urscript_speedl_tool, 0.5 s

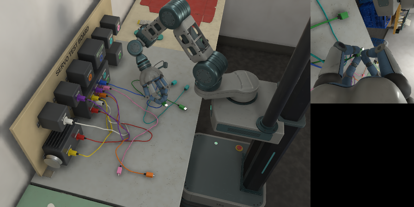R 44 1007 881, 48 61 -63, -31 -55 -77, 10, tips 0 -21 154, 8 0 149, 0 8 149, -17 0 154. Base. Camera 1932, 1 76 65, 100 -1 0

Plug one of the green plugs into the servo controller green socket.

speedl(in_tool([-0.027, 0.014, -0.095, -0.09, -0.87, 0.78]), a=5)
rq_move(255)
set_thumb([0.000, -0.022, 0.022])
set_index([0.028, 0.000, 0.034])
set_middle([0.000, 0.028, 0.034])
set_ring([-0.027, 0.000, 0.038])
set_base([0.000, 0.000, 0.000])
